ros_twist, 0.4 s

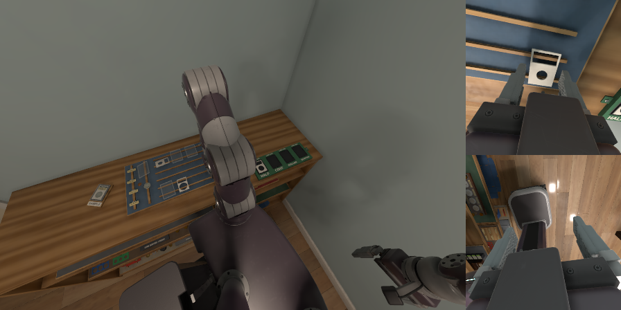R 303 -174 193, 0 0 -100, 0 -100 0, 94. L 98 432 48, 0 0 -100, 99 -14 0, 56. Base. Head 59 56. Camera -23 61 741, 29 47 -83, 85 -52 0

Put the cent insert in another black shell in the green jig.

right_twist: {linear: {x: 0.000, y: 0.000, z: 0.000}, angular: {x: 0.00, y: 0.00, z: 0.00}}
right_gripper: {position: 0.094}
left_twist: {linear: {x: -0.002, y: 0.000, z: -0.033}, angular: {x: 0.00, y: 0.00, z: 0.00}}
left_gripper: {position: 0.056}
cmd_vel: {linear: {x: 0.000, y: 0.000}, angular: {z: 0.000}}
head: {pan: 0.00, tilt: 0.00}
